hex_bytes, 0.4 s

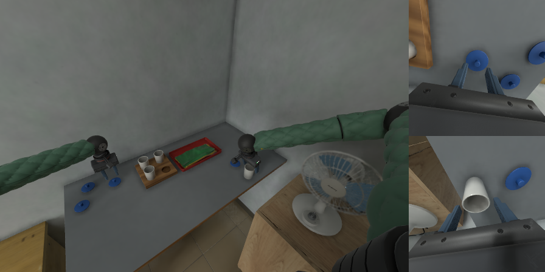R 259 666 637, 28 94 19, -58 1 81, 74. L -496 680 586, 0 100 0, -81 0 -58, 41. Base. Camera 744, 0 58 81, 100 0 0

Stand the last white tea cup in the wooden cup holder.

8548008B5800800800540800800800800800800A1A800800800
